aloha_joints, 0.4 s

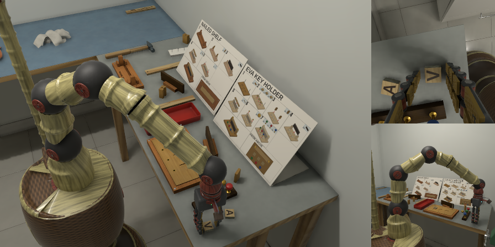R joints 50 3 44 77 0 55 -132, 402 -436 29, 0 0 -100, -99 14 0, 50. Torso joints 104. Base. Camera 70 -986 1073, 30 67 -68, 91 -42 0
[0.867, 0.057, 0.770, 1.347, 0.002, 0.966, -2.296, 0.38, 0.104, 0.000, 0.000, 0.000]

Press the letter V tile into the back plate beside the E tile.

[0.867, 0.063, 0.770, 1.344, 0.002, 0.967, -2.296, 0.08, 0.104, 0.000, 0.000, 0.000]
